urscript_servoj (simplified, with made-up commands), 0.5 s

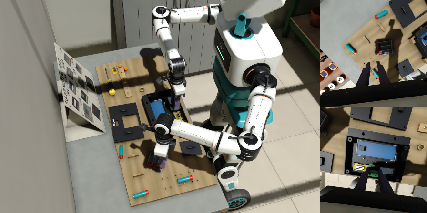R joints 91 11 -97 106 -91 83 91, 348 21 927, 0 1 -100, 8 -100 -1, 33. L joints 93 62 -90 94 -88 93 7, 479 362 984, 0 0 -100, -43 -90 0, 25. Torso joints 395. Base. Camera 665 1165 2312, -13 -63 -76, -98 20 0
right: servoj([1.5894, 0.1846, -1.6957, 1.8574, -1.5900, 1.4438, 1.5895])
right: rq_move(189)
left: servoj([1.6234, 1.0753, -1.5674, 1.6370, -1.5429, 1.6184, 0.1161])
left: rq_move(206)
set_torso([0.395])
set_base([0.000, 0.000, 0.0000])

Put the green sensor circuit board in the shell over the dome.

right: servoj([1.5808, 0.1838, -1.7033, 1.8545, -1.5957, 1.4396, 1.5938])
right: rq_move(195)
set_base([0.000, 0.000, -0.0005])
